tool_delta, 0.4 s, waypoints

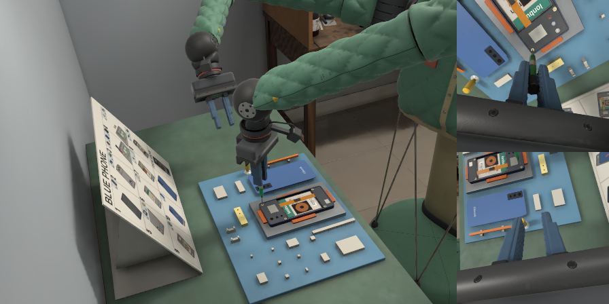R -79 671 1029, 22 71 -67, -95 0 -31, 24. L 1 712 846, 0 100 0, -52 0 -85, 12. Camera 829, -6 60 80, 99 10 0

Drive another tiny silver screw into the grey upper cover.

R500500500 L500499502500500501488
